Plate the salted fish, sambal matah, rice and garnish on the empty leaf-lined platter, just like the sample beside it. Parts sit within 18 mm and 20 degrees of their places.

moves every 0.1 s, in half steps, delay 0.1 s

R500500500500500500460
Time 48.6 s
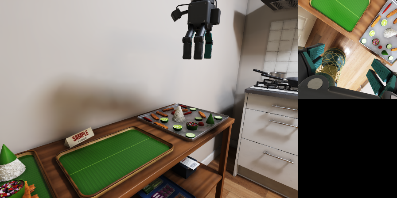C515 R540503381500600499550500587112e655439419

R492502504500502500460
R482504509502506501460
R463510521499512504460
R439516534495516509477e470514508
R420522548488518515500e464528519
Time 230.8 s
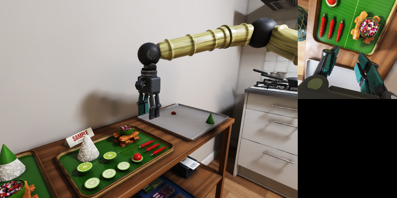C515 R505558417499600500431499572052e620478436

R557500604e567518534
R557502604e563520531
R556504606e560522527
R556504606e557520524
R556506606e554520521
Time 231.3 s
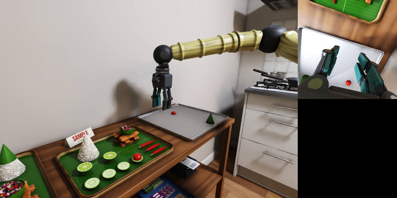C515 R520559446500600500431500572052e638483445

R555508604e551520518
R555510604e547524516
R555514604e543526517
R550518594e535524514
R541524578e526522511
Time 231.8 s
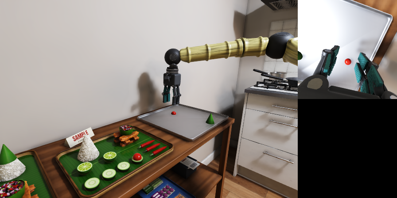C515 R536562475500600500431500572052e652489450

R528528552
R515526529
R505516510500500500500
hold
hold
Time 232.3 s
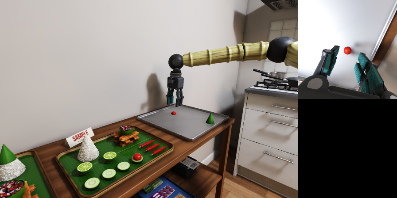C515 R541568485500600500431500572052e656494452

R501498498
hold
R500506500500500500490
R500518500
R500532500
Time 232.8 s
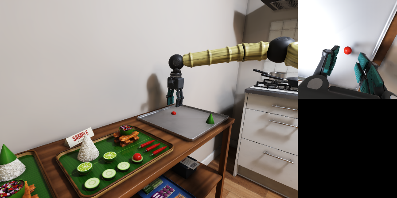C515 R541569485500600500431500572046e656494452

R500542500
R500542500
R501536498e498520506
R501526498
R501518498
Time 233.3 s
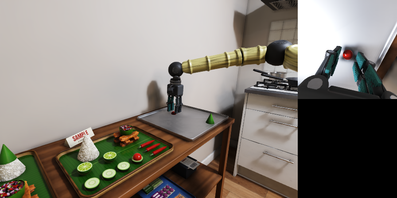C515 R541579485500600500431500572042e655497453

R498506499
hold
R501498498
R501498498500502500482
hold
hold
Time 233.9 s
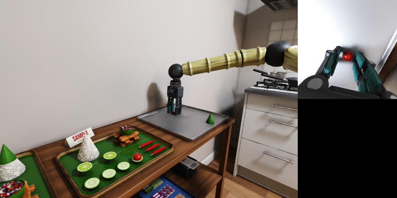C515 R541581485500600500431500573042e655499454

hold
hold
R501492498
R501482498
R501464498
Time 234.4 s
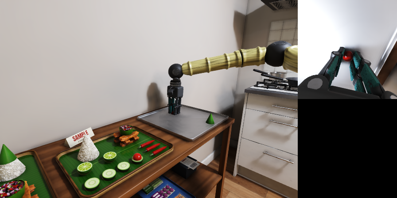C515 R541581485500600500432500573025e655498454

R499454497
R499460497
R501472498
R500486500
hold
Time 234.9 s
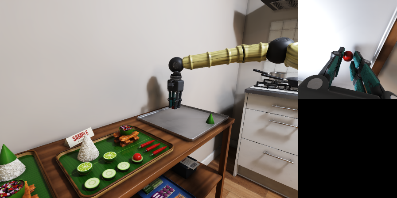C515 R541571485500600500432500573025e656495453

hold
hold
R497486490
R490474480
R475466451e487484494
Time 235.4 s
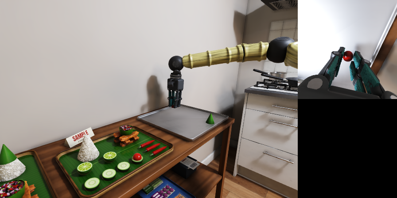C515 R540569484500600500432500573025e656493452

R461466423e475480491
R449470404e464476488
R445478396e457474485
R443486391e451476483
R443490391500498500500e447478482
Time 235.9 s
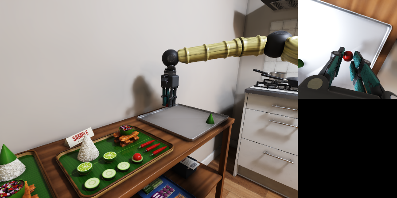C515 R529562462500600500432500573025e649488449

R443492391e444478478
R443494391e441478475
R443494391e437480474
R443496391e436482471
R443498391e433482468
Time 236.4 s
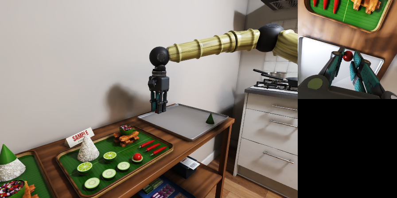C515 R513560433500600500431500572025e633482443

R445500392e430484465
R443498391500500500500e428486462
R443498391e428486458
R443500391e427488455
R445504392e427492453
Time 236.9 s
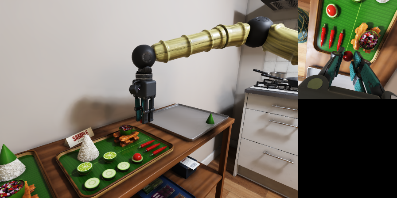C515 R498560404500600501431500572025e614477433

R445506392e427494449
R442506393e426496445
R442508393e425500442
R443510391e426504438
R444514394e429508437
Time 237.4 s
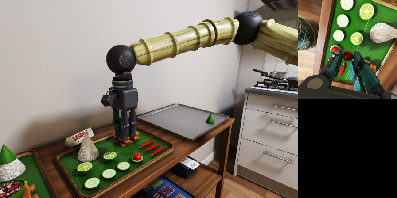C515 R482562375501600500431500572025e593476419

R446518399e431510436
R451524409e438514440
R458528420e444518447
R467536436e455522459
R474540453
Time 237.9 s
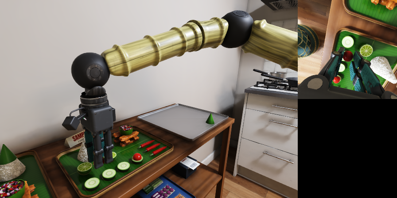C515 R469568350501600500431500572025e575479402

R486542474
R495538490
R501528498
R500518500
R500508500
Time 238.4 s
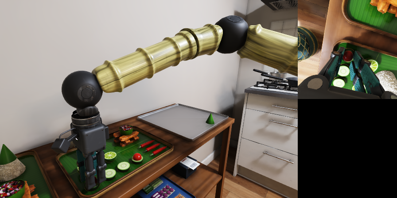C515 R466578345500600500431500572025e569484397

hold
hold
R500502500500500500513
hold
hold
hold
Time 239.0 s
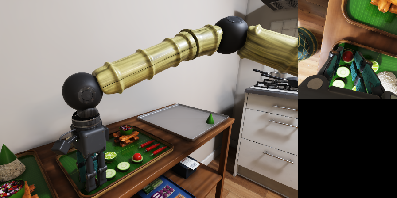C515 R466579345500600500431500572038e569484397

R502490501
R502474501e505494504
R518462515
R545458541
R571462565500500500521e571464565
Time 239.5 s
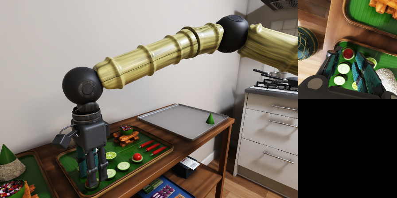C515 R468575346500600500431500572038e571482399

R585472578e583472578
R589484584e589478578
R593488585e595482575
R593490585e598486572
R593494585e599492568
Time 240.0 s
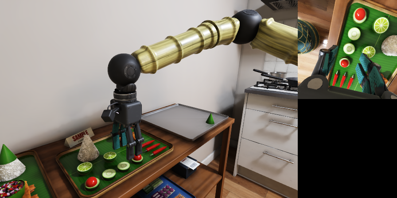C515 R489568366499600500431499572059e593475418

R593496585e600496565
R593498585e604502561
R593496585e605506558
R595500586e609510553
R592498587e610512549
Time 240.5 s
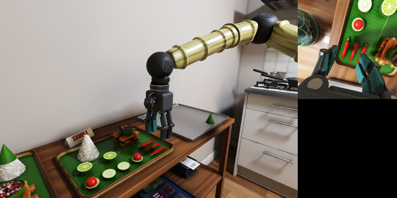C515 R514567389499600500431499572059e621474435

R593500585e611518545
R591498585e613522539
R593502585e615528536
R592500587e615532529
R592500587e616536526
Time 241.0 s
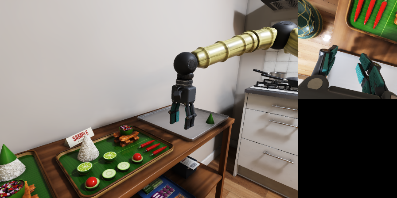C515 R539566412499600500431499572059e652480447

R593500585e615542521
R593500585e613546516
R593500585e613550510
R591500587e608558506
R584500580
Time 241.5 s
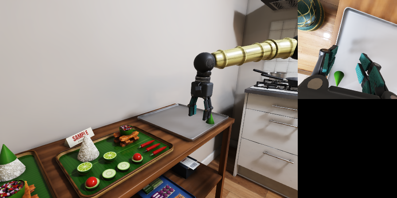C515 R564566435499600500431499572059e683492452

R576500569
R556500553501500498500
R536500536
R519500519
hold
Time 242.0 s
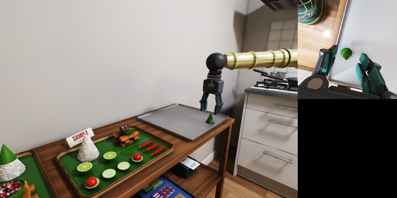C515 R582566451499600500431500572059e703504451

R502498501
hold
hold
R500508500500500500478
R503516499
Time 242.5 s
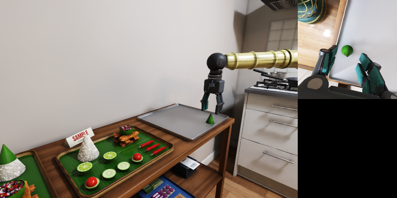C515 R583566452500600500431500572059e703505451

R503526499
R500532500
R498532499
R501524498
R501516498
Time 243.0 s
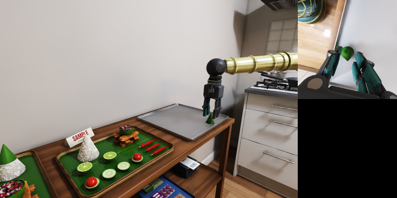C515 R583574452500600500431500572037e703507451

R500508500
R498504499
hold
hold
R501498498500500500484
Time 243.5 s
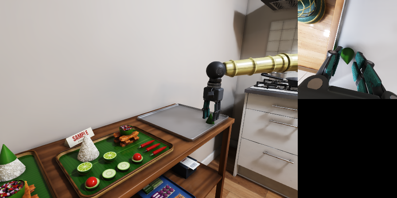C515 R583576452500600500431500572037e703507452

hold
hold
hold
hold
hold
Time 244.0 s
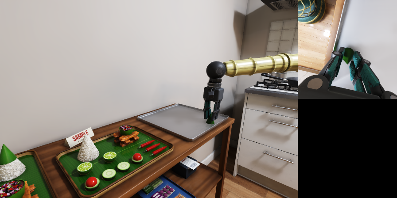C515 R583576452500600500431500572024e703507452

R500490500
R500480500
R499466497
R499456497e501494498
R501460498e503498499
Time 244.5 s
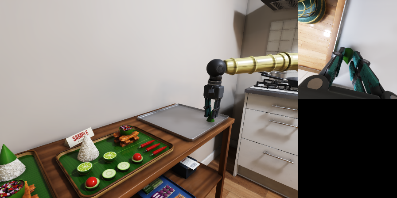C515 R583572452500600500431500572023e704506451

R501472498
hold
hold
hold
R499482497
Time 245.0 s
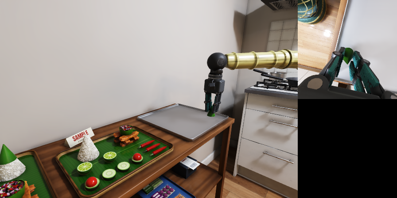C515 R583566452500600500431500572022e704506451

R491464495
R472440484
R449428470
R425430455e423428496
R407444444e405426494
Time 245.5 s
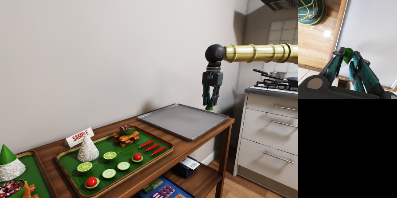C515 R578555449500600500431500572022e698498451

R397458443e393428490
R393470442e391434485
R392478439e388444482
R393484437500502500500e387452478
R390488438e386458475
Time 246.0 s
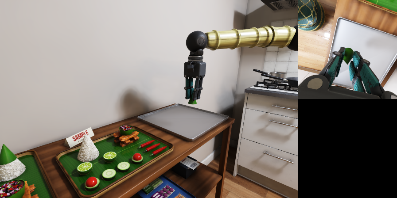C515 R551545434501600500431500572022e670479447

R390492438e387466471
R390494438e388472468
R390496438e390480464
R389498440501500503500e389484459
R391500441e392490456
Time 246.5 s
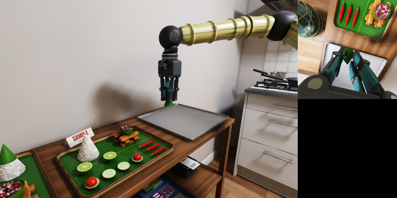C515 R521542418501600500431501573022e639470439

R392502439e392494452
R390502438e393500448
R389504440e394506444
R389506440e394512440
R389508440e395516436
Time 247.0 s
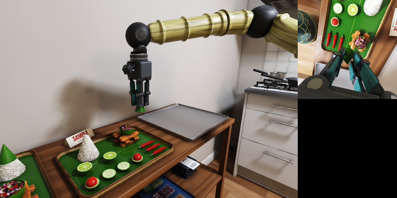C515 R492543402501600500431501573022e609469425

R389510440e398522433
R391514441e400530429
R396518445e405534427
R405526450e414538430
R419536459e428542439
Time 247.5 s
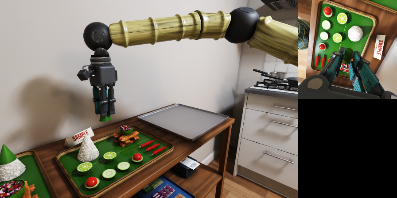C515 R463546386501600500431501573022e581476406

R447550475e453540465
R474558489
R491554501
R499544504
R499530502
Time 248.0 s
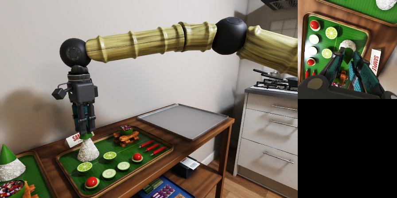C515 R451559379501600500432500573022e569486397

R502518501
R502508501
hold
hold
hold
hold
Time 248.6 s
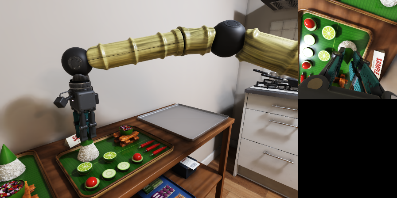C515 R451564379500600500431500573022e568487398

hold
hold
hold
R500500500500500500511
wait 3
R500490500
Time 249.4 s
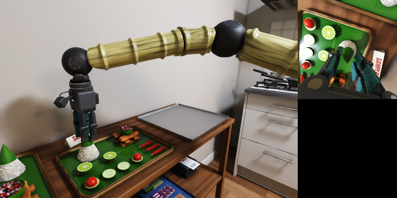C515 R451564379500600500431500573033e568487398

R500476500
R503452499e507484498
R505422498e512472496
R514400496e518458496
R528390493
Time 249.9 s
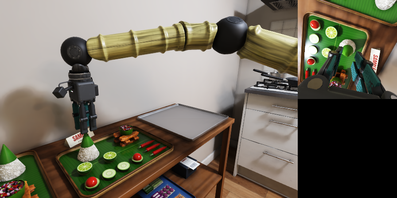C515 R451551379500600500431500573033e571481397

R549396492500500500540
R574410488500500500540
R594432484500500500540e580440545
R608454482498500499540e587450554
R615476481499500497532e591456555
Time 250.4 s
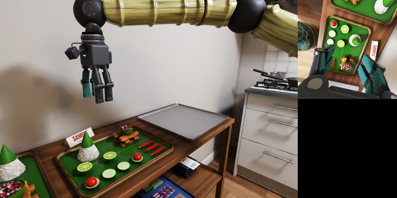C515 R466529377499600501432499573078e585466403

R619492480e590462551
R619500480e589470548
R619502482e588476545
R608502482e580480538
R594502484e568486530
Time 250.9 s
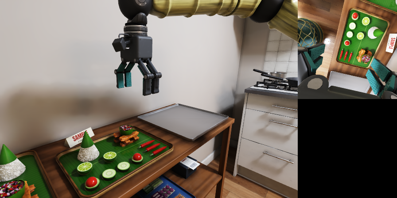C515 R497526371499600501431499573110e609456416

R570502486e550492522
R546502490
R523504495
hold
hold
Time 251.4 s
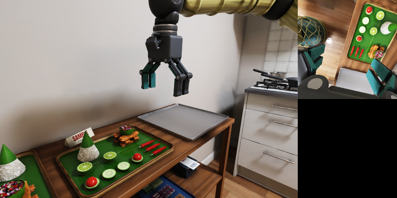C515 R514526369500600500431499573110e622453421

R500500500
hold
hold
hold
hold
